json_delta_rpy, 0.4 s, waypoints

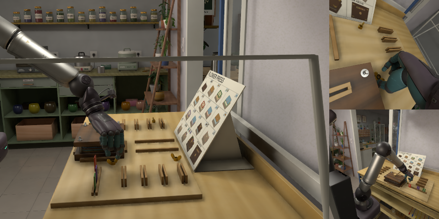R 561 -149 50, 0 0 -100, 71 -70 0, 14, tips 15 26 125, 15 68 126, 6 44 74, -10 40 66, -21 39 59. Base. Camera 615 -1172 427, 10 97 -23, 99 -11 -1

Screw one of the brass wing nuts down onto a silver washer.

{"arm": {"position": {"x": -0.6, "y": 0.1, "z": -20.2}, "rotation": {"roll": -0.1, "pitch": 0.1, "yaw": 1.5}, "grip": 0.16, "thumb": {"thumb_x": -0.1, "thumb_y": -0.8, "thumb_z": 0.4}, "index": {"index_x": -0.9, "index_y": 0.6, "index_z": 0.1}, "middle": {"middle_x": -0.1, "middle_y": 0.1, "middle_z": 0.5}, "little": {"little_x": 0.2, "little_y": 0.0, "little_z": 0.1}}}
